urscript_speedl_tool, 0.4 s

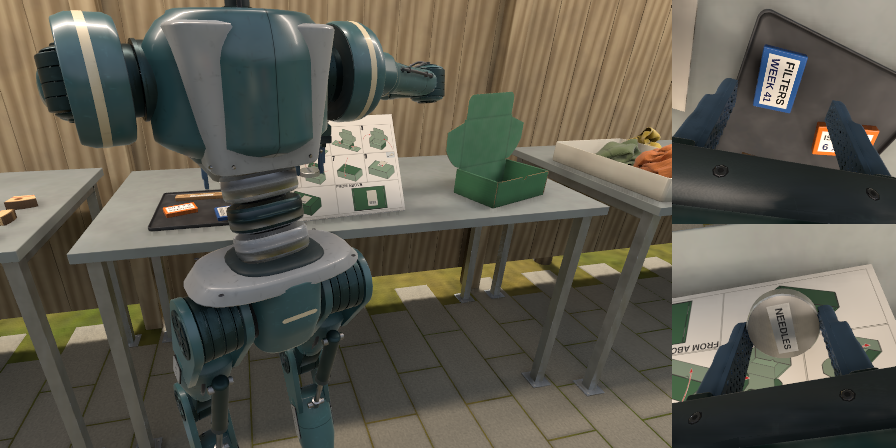R -69 320 1045, -1 100 1, -94 0 -34, 55. L -311 364 1058, 0 100 -1, -92 -1 -40, 74. Base. Camera 475, 0 42 91, 100 -1 0

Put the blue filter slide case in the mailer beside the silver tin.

speedl(in_tool([0.000, 0.000, 0.000, 0.00, 0.00, 0.00]), a=5) # right
rq_move(141) # right
speedl(in_tool([-0.023, 0.001, 0.071, 0.00, 0.00, 0.03]), a=5) # left
rq_move(93) # left
set_base([0.000, 0.000, 0.000])
